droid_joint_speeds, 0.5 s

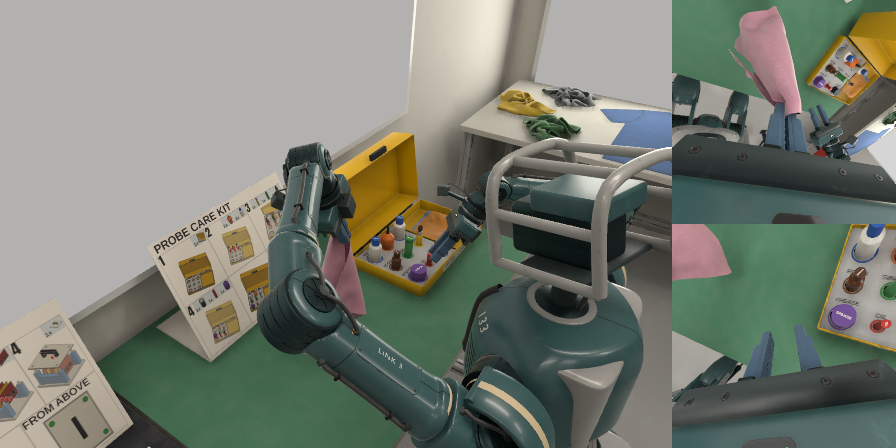R joints 100 95 -89 136 101 -63 14, 360 -272 973, 39 42 -82, 49 -85 -20, 28. L joints 132 23 -105 83 144 -79 75, 434 7 1153, -6 -41 -91, 33 -87 37, 2. Torso joints 323. Base. Camera -57 705 1753, 49 -67 -56, -81 -59 0

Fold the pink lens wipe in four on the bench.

[-0.09, 0.00, -0.16, 0.15, 0.02, 0.49, -0.55, 0.74, -0.24, 0.08, 0.22, -0.08, 0.01, -0.10, 0.57, 1.00, 0.000, 0.000, 0.000, 0.000]
